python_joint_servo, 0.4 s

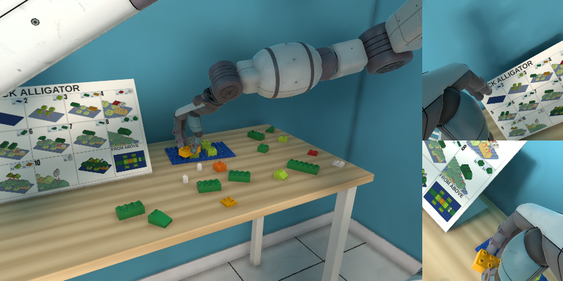R joints 62 30 -84 98 21 -62 68, 663 25 817, 4 2 -100, 97 22 4, 25, tips 21 35 153, 30 81 155, 6 81 154. L joints 33 53 -3 112 50 -89 20, 637 451 1133, 0 0 -100, -100 0 0, 119, tips 21 14 152, 30 -130 154, 6 -130 154. Torso joints 561. Base. Camera -151 461 1199, 78 -50 -37, -53 -85 1
right.servo_j([1.083, 0.522, -1.470, 1.703, 0.363, -1.078, 1.180])
right.gripper.move(0.025)
right.move_thumb(0.021, 0.035, 0.153)
right.move_index(0.030, 0.081, 0.155)
right.move_middle(0.006, 0.081, 0.154)
left.servo_j([0.575, 0.930, -0.056, 1.960, 0.877, -1.546, 0.343])
left.gripper.move(0.119)
left.move_thumb(0.021, 0.014, 0.152)
left.move_index(0.030, -0.130, 0.154)
left.move_middle(0.006, -0.130, 0.154)
torso.move(0.561)
base.move(0.000, 0.000, 0.000)

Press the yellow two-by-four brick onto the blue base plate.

right.servo_j([1.060, 0.603, -1.405, 1.676, 0.347, -1.152, 1.304])
right.gripper.move(0.010)
right.move_thumb(0.024, 0.065, 0.143)
right.move_index(0.029, 0.061, 0.148)
right.move_middle(0.006, 0.072, 0.151)
left.servo_j([0.573, 0.930, -0.058, 1.959, 0.876, -1.545, 0.342])
